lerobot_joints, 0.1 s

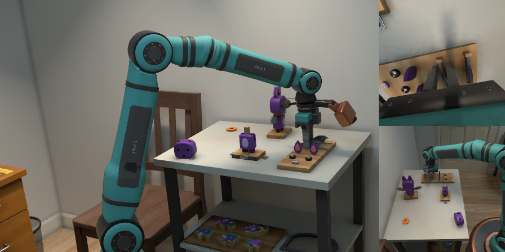R joints 52 12 101 0 66 50, 485 -551 31, 0 0 -100, 98 -22 0, 21. Camera -1239 -808 642, 89 36 -28, 35 -93 -10
{"j1.pos": 52.4, "j2.pos": 12.2, "j3.pos": 101.0, "j4.pos": 0.0, "j5.pos": 66.5, "j6.pos": 50.1, "grip.pos": 19}

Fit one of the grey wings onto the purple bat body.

{"j1.pos": 52.4, "j2.pos": 12.2, "j3.pos": 101.0, "j4.pos": 0.0, "j5.pos": 66.5, "j6.pos": 50.1, "grip.pos": 0}
